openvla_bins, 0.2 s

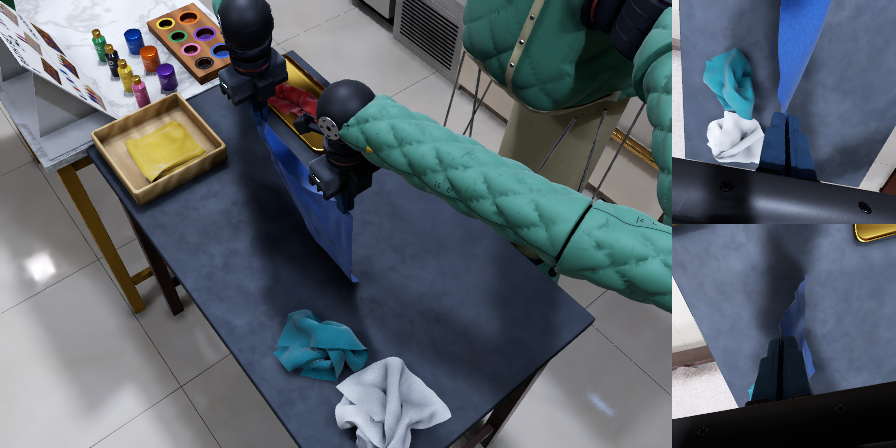R -141 -199 1145, 0 58 81, 79 -50 35, 2. L 16 -34 1026, 0 58 81, 79 -49 36, 2. Base. Camera 1104, 0 -58 -81

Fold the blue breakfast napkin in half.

114 125 110 128 128 128 10 114 125 110 128 128 128 0 128 128 128
